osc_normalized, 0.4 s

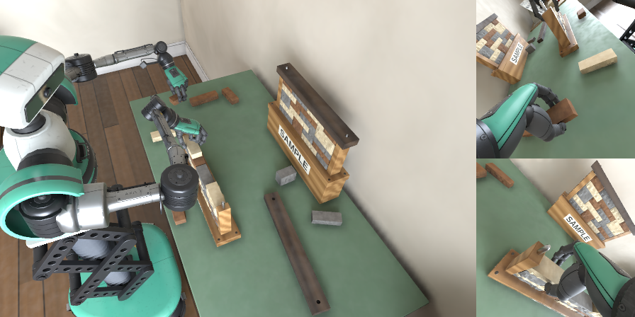R 438 72 953, -2 -13 -99, 100 -2 -1, 43, tips 15 17 124, 24 74 126, 7 75 125, -10 42 56, -22 41 51. L 482 444 874, 1 1 -100, -31 95 1, 38, tips 15 -20 124, 24 -72 125, 6 -72 125, -10 -40 60, -21 -40 54. Base. Camera 277 -719 1837, 25 58 -78, 92 -40 0

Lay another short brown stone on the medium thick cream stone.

[0.043, -0.121, 0.247, 0.000, 0.000, 0.000, -0.36, -0.003, -0.065, -0.006, 0.001, 0.078, -0.006, 0.000, 0.079, 0.000, 0.001, -0.009, 0.040, -0.003, -0.014, 0.033, 0.050, -0.461, 0.377, -0.008, 0.013, 0.287, 0.52, 0.000, 0.000, 0.000, 0.000, 0.000, 0.000, 0.000, 0.000, 0.000, 0.000, -0.005, -0.009, -0.003, -0.008, -0.012, 0.000, 0.000, 0.000]
